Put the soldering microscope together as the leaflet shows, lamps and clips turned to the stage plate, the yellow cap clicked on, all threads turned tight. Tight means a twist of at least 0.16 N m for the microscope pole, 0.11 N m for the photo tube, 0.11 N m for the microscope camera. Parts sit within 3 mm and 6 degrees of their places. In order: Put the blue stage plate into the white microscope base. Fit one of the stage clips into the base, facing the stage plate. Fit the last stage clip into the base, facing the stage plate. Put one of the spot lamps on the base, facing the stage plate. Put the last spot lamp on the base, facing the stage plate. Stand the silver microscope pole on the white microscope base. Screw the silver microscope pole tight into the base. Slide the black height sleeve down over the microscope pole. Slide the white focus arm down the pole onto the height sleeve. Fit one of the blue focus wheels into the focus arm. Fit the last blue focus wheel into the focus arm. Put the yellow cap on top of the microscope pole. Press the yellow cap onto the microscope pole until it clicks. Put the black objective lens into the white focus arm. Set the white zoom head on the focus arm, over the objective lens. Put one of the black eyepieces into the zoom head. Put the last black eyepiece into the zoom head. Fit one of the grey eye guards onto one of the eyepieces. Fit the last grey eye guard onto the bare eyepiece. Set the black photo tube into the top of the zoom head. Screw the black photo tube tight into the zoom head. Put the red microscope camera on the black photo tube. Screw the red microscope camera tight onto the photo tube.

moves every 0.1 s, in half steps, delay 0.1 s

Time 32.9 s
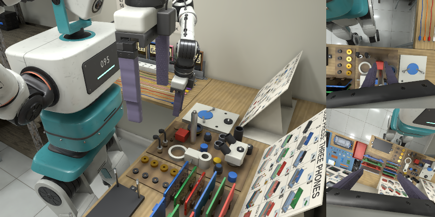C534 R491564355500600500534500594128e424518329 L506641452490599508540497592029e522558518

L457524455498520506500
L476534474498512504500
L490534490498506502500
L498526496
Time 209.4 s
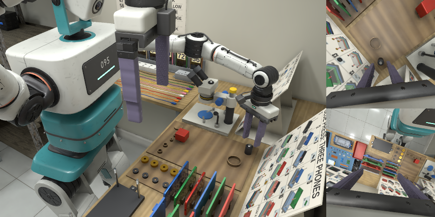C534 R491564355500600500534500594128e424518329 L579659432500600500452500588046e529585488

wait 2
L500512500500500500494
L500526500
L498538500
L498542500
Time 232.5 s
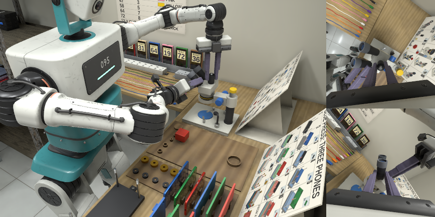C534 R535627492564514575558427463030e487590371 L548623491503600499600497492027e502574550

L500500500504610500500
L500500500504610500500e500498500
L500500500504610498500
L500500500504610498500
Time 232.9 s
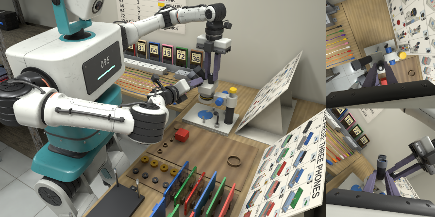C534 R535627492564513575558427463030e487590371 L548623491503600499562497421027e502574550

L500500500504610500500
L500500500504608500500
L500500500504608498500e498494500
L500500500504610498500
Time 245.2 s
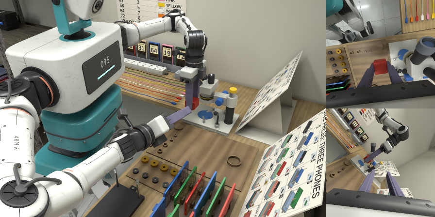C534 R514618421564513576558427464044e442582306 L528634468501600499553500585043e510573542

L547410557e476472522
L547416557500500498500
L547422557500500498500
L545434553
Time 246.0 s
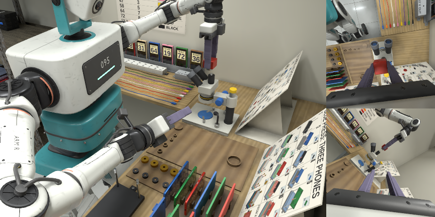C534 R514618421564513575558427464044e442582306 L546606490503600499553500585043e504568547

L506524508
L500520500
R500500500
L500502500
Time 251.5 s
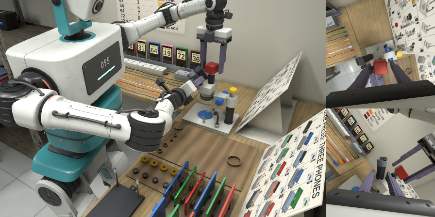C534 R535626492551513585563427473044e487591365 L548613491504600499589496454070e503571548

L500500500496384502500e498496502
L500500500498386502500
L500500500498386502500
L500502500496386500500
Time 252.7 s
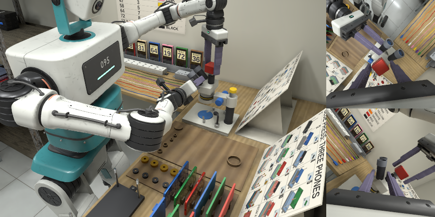C534 R535626492551513585563427473044e487591365 L548613491503600499450502587070e503570548

L500500500496434500500
L500500500498476500500
L500500500
hold
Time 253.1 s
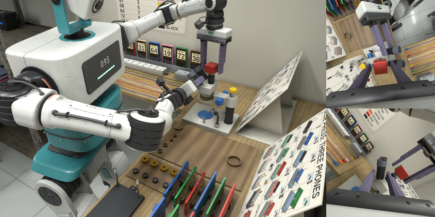C534 R535626492551513585563427473044e487591365 L548613491504600499427503568070e503569549

R500500500500500500473 L500500500500500500460
L500500500500500500460
L500500500500500500460
L500500500500500500460
hold
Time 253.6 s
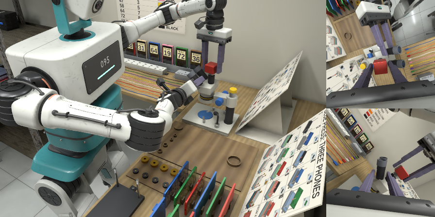C534 R535627492551513585563427473029e487591365 L548613491504600499426503568044e503569549

hold
L500500500500508500500
L500500500502548500500
L500500500504592500500
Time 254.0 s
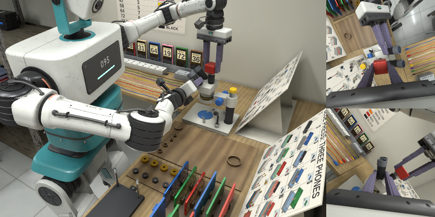C534 R535627492551513585563428473030e487591365 L548613491503600499431503572043e503570549

L500500500504610498500e498496500
L498500500504614498500
L500500500504614498500
L500500500504614500500
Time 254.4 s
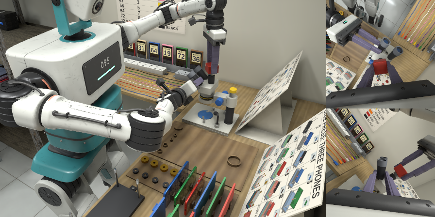C534 R535627492551513585563427473030e487591365 L548613491504600499506501600043e503570549

L500500500504614498500
L500500500504614498500
L500500500504614498500e500498500
L500500500504614498500
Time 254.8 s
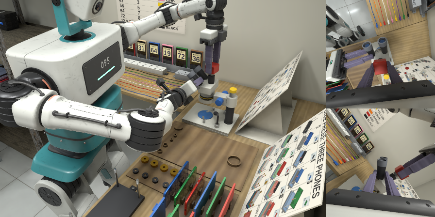C534 R535627492551513585564428473030e487591365 L548613491503600499579498561043e503570548

L500500500504614498500
L500500500504616498500
L500500500504616498500e498500502
L500500500504614498500
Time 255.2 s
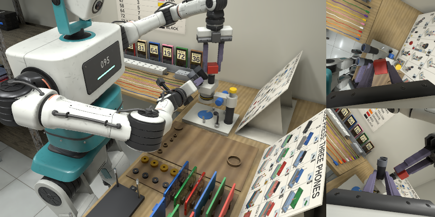C534 R535627492551513585564428473030e487591365 L548613491503600499598497480043e503571548

L500500500504614498500
L500500500504614498500
L500500500502614498500e496496502
L500500500502614498500
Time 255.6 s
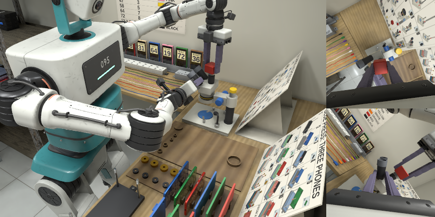C534 R535627492551513585564428473030e487591365 L548613491503600499549498413043e503571548

L500500500504614498500
L500500500504614498500
L500500500502614498500
L500500500502608498500
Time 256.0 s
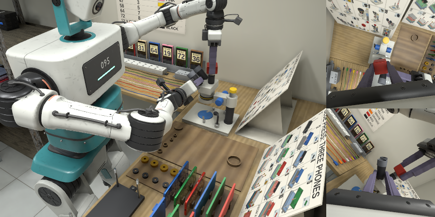C534 R535627492551513585564428473030e487591365 L548614491503600499467500406043e503572548

L500500498502568500500
L500500498500524500500
hold
hold
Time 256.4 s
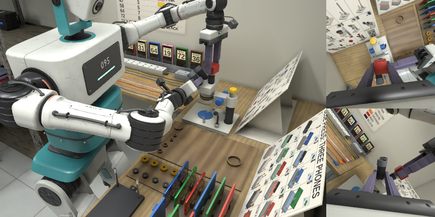C534 R535627492551513585564428473030e487591365 L548614491503600499432502427043e504572548

L500500500500500500527
hold
hold
hold
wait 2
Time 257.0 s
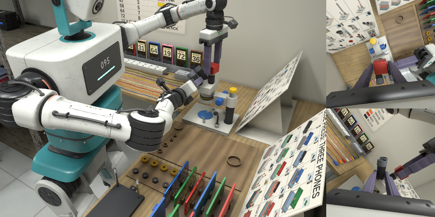C534 R535627492551513585564428473030e487591365 L548614491503600499432502427070e504572548

L500500500500492500500
L500500500498452500500e496496504
L500500498496410500500
L500500498496390500500
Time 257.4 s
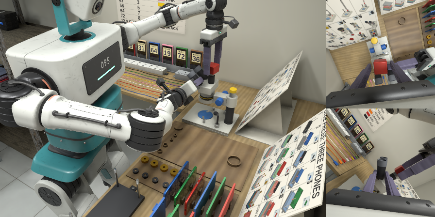C534 R535626492551513585564428473030e487591365 L548613491503600499452501413070e503572548

L500500500496386502500
L500500500496386502500e498492500
L500500500496386502500
L500500500496386500500
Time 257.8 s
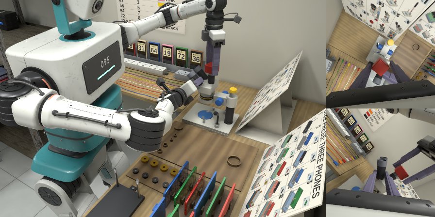C534 R535627492551513585564428473030e487591365 L548614491503600499534498406070e503571548

L500500500496386502500
L500500500496386502500
L500500500496386502500
L498500500496386502500e498496502
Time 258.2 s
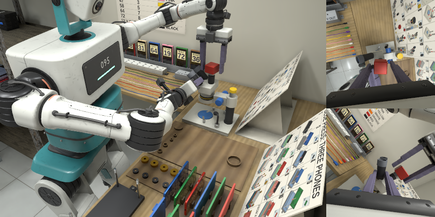C534 R535627492551513585564428473030e487591365 L548614491504600499593496464070e503571548

L498500500496386502500
L500500500498386502500
L500500500498386502500
L500500500496386500500e496494502
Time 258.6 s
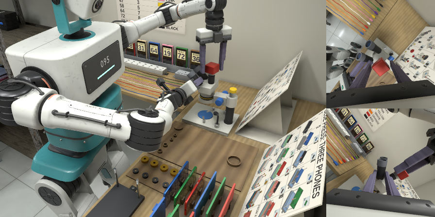C534 R535627492551513585564428473030e487591365 L548614491503600499588498547070e503571548

L500500500496386500500
L500498500496386502500
L500500498496386502500
L500500500496386500500
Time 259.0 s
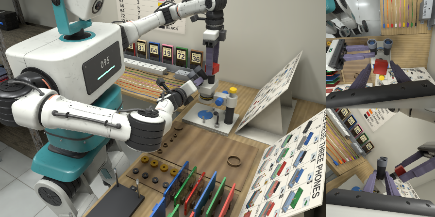C534 R535627492551513585564428473030e487591365 L548613491503600499523500597070e503570548

L500500500496386500500e496492502
L500500500496386502500
L500500500496394502500
L500502500498432500500
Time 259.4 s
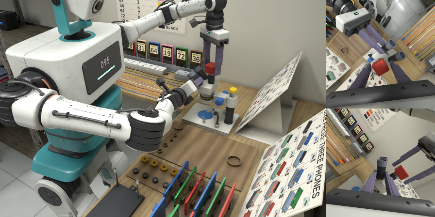C534 R535627492551513585564428473030e487591365 L548614491503600499442502581070e503569549

L500500500
hold
hold
L500500500498500500460
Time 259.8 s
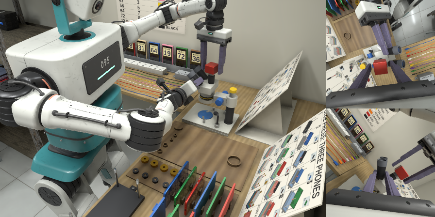C534 R535627492551513585564428473030e487591365 L548614491504600500427503568070e503569549

L500500500498500500460
L500500500500500500460
hold
L500500500500500500480
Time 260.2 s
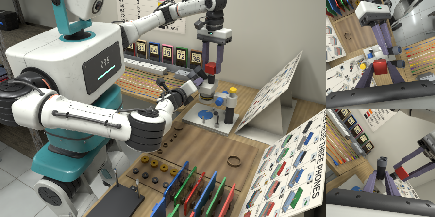C534 R535627492551513585564428473030e487591365 L548614491504600499427503568044e502569549

hold
L500500500500508500500
L500500500502548500500
L500500500504590500500
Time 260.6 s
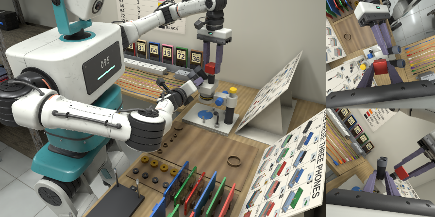C534 R535627492551513585564428473030e487591365 L548614491503600499438503578043e503570549

L500500500504610498500
L500500500504614498500e498500502
L500500500504614498500
L500500500504614498500
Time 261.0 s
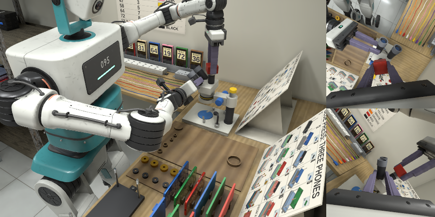C534 R535627492551513585564428473030e487591365 L548614491503600499516501599043e503570549

L500500500504614498500
L500500500504614498500e500494498
L500500500504616498500
L500500500504616498500
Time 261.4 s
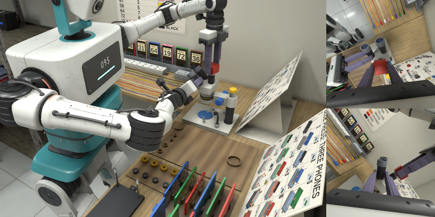C534 R535627492551513585564428473030e487591365 L548614491503600499585498552043e503570549

L500500500504614498500
L500500500504614498500
L500500500504614498500
L500500500504614498500e498498502
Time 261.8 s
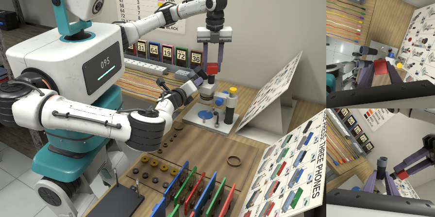C534 R535627492551513585564428473030e487591365 L548614491503600499595497470043e503571548

L500500500504614498500
L500500500504614498500
L500500500502614498500
L500500500502614498500
